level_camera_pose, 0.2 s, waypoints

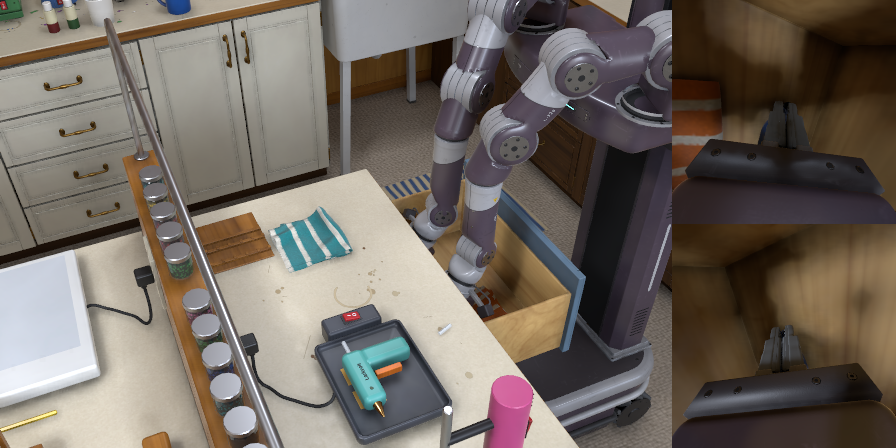R 66 1204 1228, -52 85 -7, 79 51 33, 6. L 143 1202 1043, -42 85 -31, -80 -51 -32, 6. Base. Camera 1780, -3 64 77, 100 4 0
R517801557448585493579551533006 L536801511458585469420449468006 B500500500

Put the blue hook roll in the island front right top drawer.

R516802557448585492579552533005 L536802511458585469420449468006
